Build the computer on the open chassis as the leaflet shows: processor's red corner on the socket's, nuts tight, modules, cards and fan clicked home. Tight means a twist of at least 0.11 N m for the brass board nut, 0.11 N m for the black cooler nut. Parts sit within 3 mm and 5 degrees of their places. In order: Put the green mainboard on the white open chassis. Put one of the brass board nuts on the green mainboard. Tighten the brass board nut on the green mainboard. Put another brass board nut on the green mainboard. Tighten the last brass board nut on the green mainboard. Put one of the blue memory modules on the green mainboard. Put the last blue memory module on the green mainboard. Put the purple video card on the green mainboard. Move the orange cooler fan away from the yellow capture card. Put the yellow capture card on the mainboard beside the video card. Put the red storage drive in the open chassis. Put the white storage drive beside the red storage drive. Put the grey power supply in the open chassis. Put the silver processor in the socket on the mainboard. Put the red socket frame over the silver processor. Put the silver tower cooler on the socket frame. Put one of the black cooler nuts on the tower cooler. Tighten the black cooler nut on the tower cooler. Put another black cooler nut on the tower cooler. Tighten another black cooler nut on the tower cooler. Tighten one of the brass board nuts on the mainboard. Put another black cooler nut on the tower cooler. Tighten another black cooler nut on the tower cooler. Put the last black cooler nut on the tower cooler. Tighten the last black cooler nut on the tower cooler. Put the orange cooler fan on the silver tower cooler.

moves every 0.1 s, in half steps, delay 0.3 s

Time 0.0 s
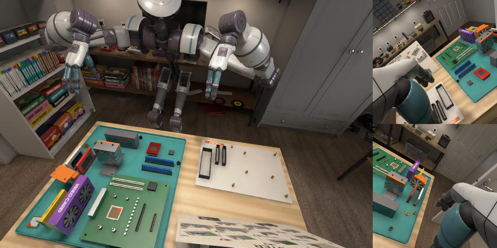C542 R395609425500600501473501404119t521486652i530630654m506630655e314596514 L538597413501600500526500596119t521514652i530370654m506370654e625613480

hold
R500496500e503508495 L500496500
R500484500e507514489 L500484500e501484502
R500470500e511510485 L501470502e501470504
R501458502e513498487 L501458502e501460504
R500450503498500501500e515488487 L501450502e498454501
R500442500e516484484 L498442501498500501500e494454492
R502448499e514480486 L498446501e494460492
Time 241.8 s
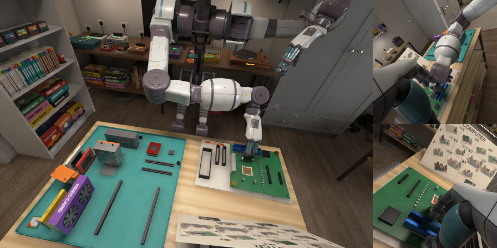C542 R587661383500600500480500402038t521529653i534587654m509587654e477603414 L624579437500600500575500567119t521512652i534373655m509371655e694564545

hold
hold
hold
hold
R500500503
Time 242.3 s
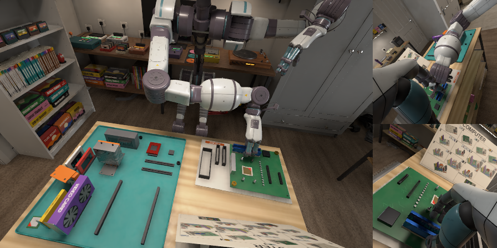C542 R587661383500600500480500402038t521528653i534587654m509587654e477603414 L624579437500600500575500567119t521512652i534373655m509371655e694564545

R501498504
R501490504
R500480503e501484494
R500476500
R500480500
R501490502
hold
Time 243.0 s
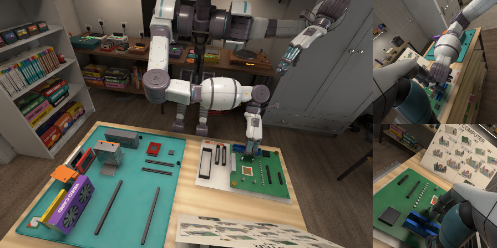C542 R587659384500600500480500402038t521528653i534587654m509587654e477601414 L624579437500600500575500567119t521512652i534373655m509371655e694564545

R500500500
hold
R498498501
R500482500
R500468500
R500464500
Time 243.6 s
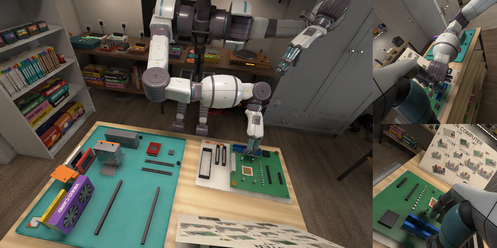C542 R587656384500600500480500402038t521528653i534587654m509587654e477600413 L624579437500600500575500567119t521512652i534373655m509371655e694564545

R500472500
R500484500
R500494500
hold
hold
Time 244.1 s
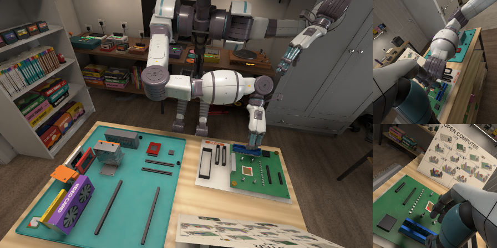C542 R587649384500600500480500402038t521528653i534587654m509587654e477597412 L624579437500600500575500567119t521512652i534373655m509371655e694564545

R500502500
B505495500
B513487500
B521479500
B525474500
B525474500
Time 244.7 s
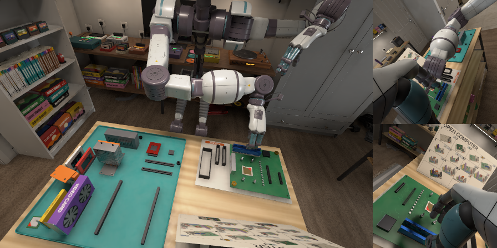C542 R587649383500600500480500402038t521528653i534587654m509587654e476597412 L624579437500600500575501567119t521512652i534373655m509371655e694564544

B520479500
B512488500
hold
hold
hold
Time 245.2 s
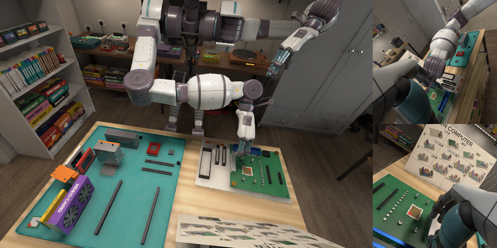C542 R571649372500600501480501402038t521528653i534587654m509587654e462597402 L608579425500600500575500567119t521512652i534373655m509371655e680564534

hold
hold
hold
hold
hold
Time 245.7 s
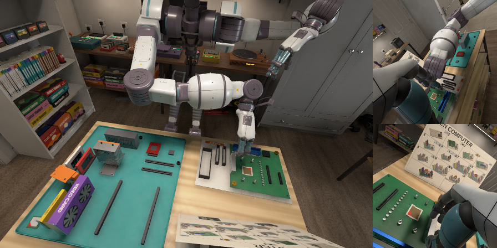C542 R572649373500600500480500402038t521528653i534587654m509587654e462597401 L609579426500600500575500567119t521512652i534373655m509371655e679564534

R497484500t500499500i500501500m500501500
R488466495500496500500t500496500i500505500m500505500
R463454484500488500500t500495500
R438454476500482500500e423466492
R415462467500476500500e394464498
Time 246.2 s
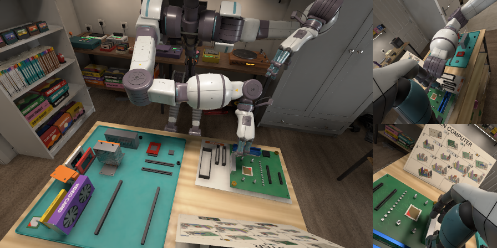C542 R572648372500600500480500402038t521528653i534587654m509588654e461597401 L609579425500600500575500567119t521512652i534373655m509371655e679564533

R403474461502472499500e374472509
R396484457502470499500e368480519
R394494458502468499500e368484529
R393498456500468500500e372486537
R393500456500468500500e378486542
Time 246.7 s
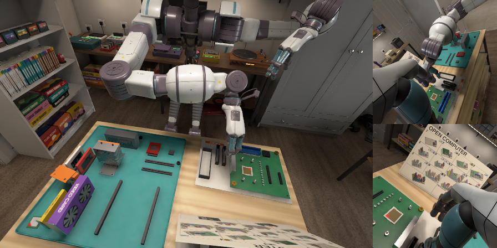C542 R554637365500600500498500400048t521524653i534592654m509592654e439589400 L608579425500600500575501567119t521512652i534373655m509371655e679564533

R394502458502468499500e385486547
R394500458502468499500e395486552
R393498456502468499500e401484554
R393502456502470499500e411484553
R393502456500470497500e421486553
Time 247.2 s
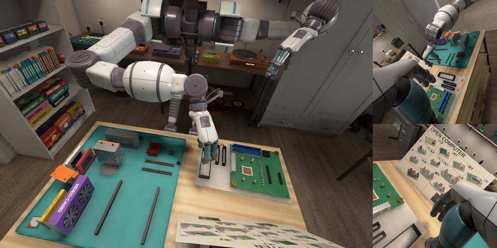C542 R526637354499600500528500404048t521524653i534592654m509592654e406584410 L608579425500600500575500567119t521512652i534373655m509371655e679564533

R394500458500468497500e432484549
R393500456502468499500
R393500456500470500500
R395498455500470500500
R394502458502468499500
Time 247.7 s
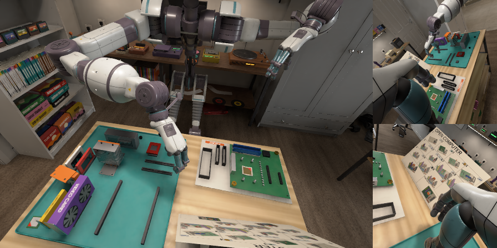C542 R498636343500600500555500417048t521524653i534592654m509592654e384580424 L608579425500600500575500567119t521512652i534373655m509371655e679564533

R394502458502468499500e478500521
R394502458500470500500
R396500457500470500500
R396500457500468500500
R396502457501468502500
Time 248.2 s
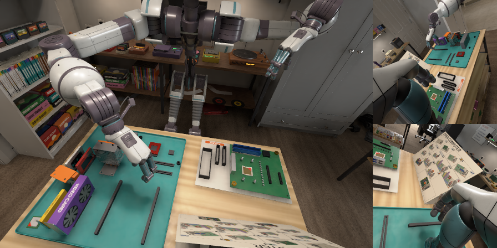C542 R469636331500600501577500437048t521524653i534592654m509592654e374579432 L608579425500600500575500567119t521512652i534373655m509371655e679564533

R396502457500468503500e522498479
R397502458500468503500e530494470
R397504458500470503500e540494461
R410510464500474503500e545494457
R425510466500478503500e549490456
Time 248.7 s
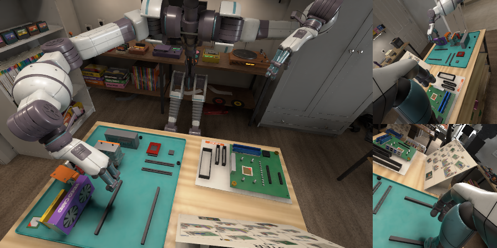C542 R441637320501600500593499462048t521524653i534592654m509592654e376582431 L608579425500600500575500567119t521512652i534373655m509371655e679564533

R450514477501484504500
R471516487501490504500
R489510496
R497504500
hold
